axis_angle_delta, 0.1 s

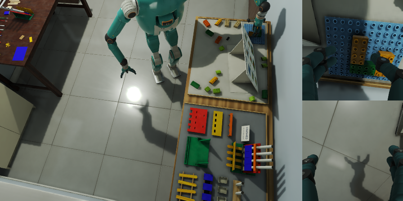R 73 -419 340, 0 -1 -100, 1 100 -1, 126, tips 0 -75 146, 12 74 147, -12 74 147. L 400 624 843, 6 -2 -100, -88 46 -7, 63, tips 0 43 145, 12 -38 147, -12 -38 147. Base. Camera 1325 -385 2304, -41 4 -91, 32 94 -10

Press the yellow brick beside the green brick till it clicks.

right position: 0.0 0.0 0.0; index: 0.0 0.0 0.0; middle: 0.0 0.0 0.0
left position: 1.7 -0.3 0.6; rotation: -0.24 -0.47 0.85 9.2; gripper: 6.5; thumb: 0.0 -0.1 0.0; index: 0.0 -0.2 0.0; middle: 0.0 -0.2 0.0
base: 0.0 0.0 0.0
